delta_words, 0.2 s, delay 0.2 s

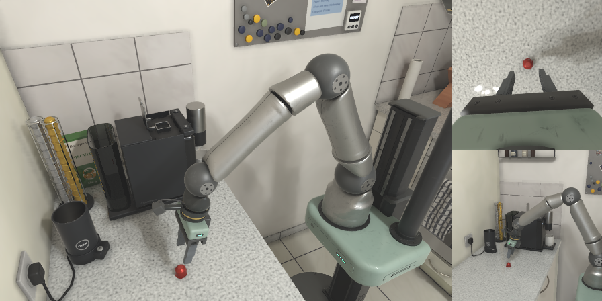R -116 634 492, -25 96 -11, -40 0 92, 51. Camera 1629, -1 55 83, 100 1 0

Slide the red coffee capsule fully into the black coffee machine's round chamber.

R left 12 down 34 near 2 tipaway 0
